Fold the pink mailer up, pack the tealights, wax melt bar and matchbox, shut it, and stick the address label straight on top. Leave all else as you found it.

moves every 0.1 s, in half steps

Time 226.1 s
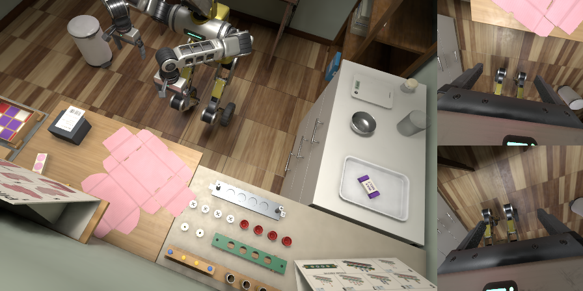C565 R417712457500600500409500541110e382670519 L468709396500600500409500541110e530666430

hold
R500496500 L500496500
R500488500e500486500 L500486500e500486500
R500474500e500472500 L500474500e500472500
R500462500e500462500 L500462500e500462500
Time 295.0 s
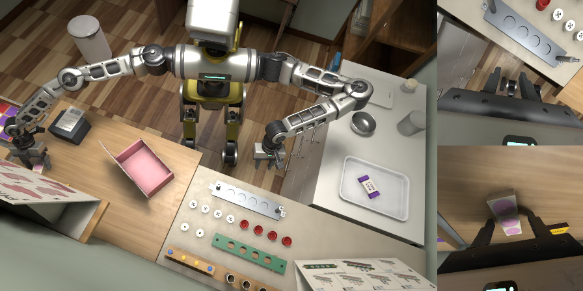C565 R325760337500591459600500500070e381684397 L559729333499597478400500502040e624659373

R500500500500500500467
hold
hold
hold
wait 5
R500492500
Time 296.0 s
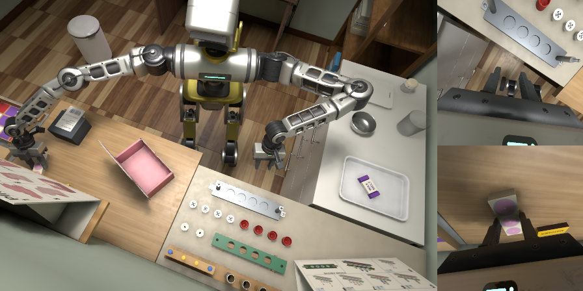C565 R325760337500591459600500500039e381684397 L559729333499597478400500502040e624659373

R501480503
R506446506
R512414510
R523402517
R531406522501506498500
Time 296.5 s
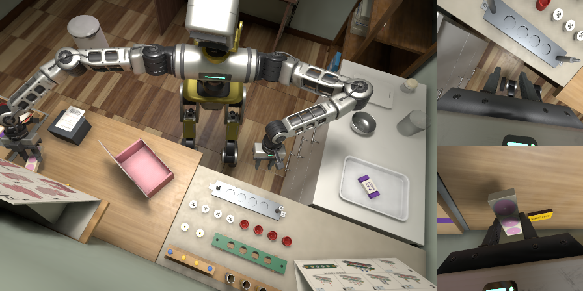C565 R329742340500591459600500499039e378678411 L559729333499597478400500502040e624659373

R543416525501524498500
R553426524500542500500
R564432522499552502500
R574438521500556500500
R581444521500558500500
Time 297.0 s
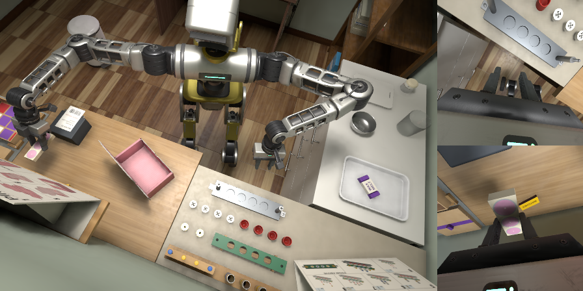C565 R345723347483591462591500459039e380682432 L559729333499597478400500502040e623659373

R584448520501558498500
R584448520501552498500
R585448519501542498500
R587448520501526498500
R587448520
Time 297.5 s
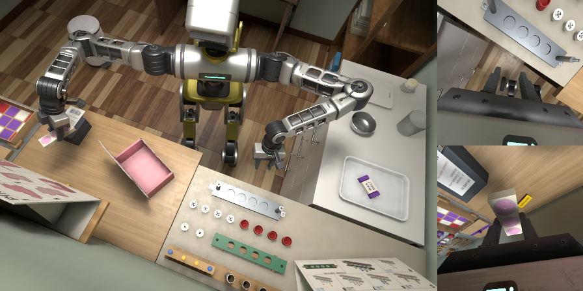C565 R367708352470591471570500428039e381682437 L559729333499597478400500502040e623659373

R589448521e497502486
R590448519e494502480
R590448519e493496467
R588450518
R574460514
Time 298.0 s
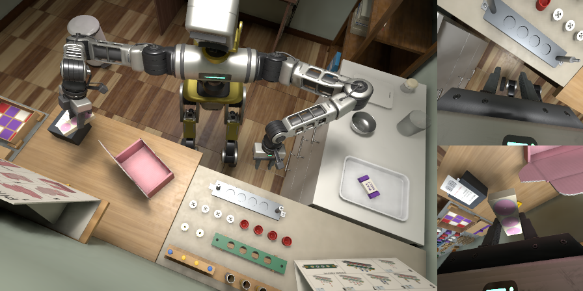C565 R389694358470591470570500428039e380681431 L559729333499597478400500502040e624659373

R558474509
R551480506
R549482505e497474472 Le502500501
R538486503e498476480
R528496501e499482487 Le500500500
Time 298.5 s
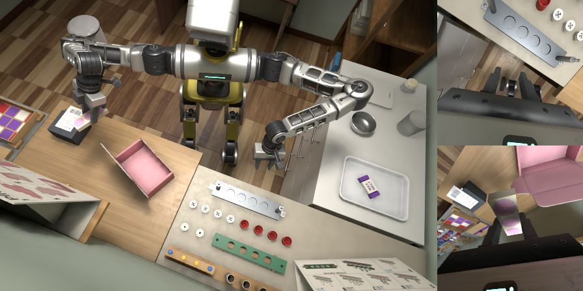C565 R401689360471591471570500429039e379676424 L559729333499597478400500502040e624659373

R519498500e501488491
R517498499e501490491
R517496499e499488490 Le500500500
R519498500e501490491
R519498500e500488488 Le499500502
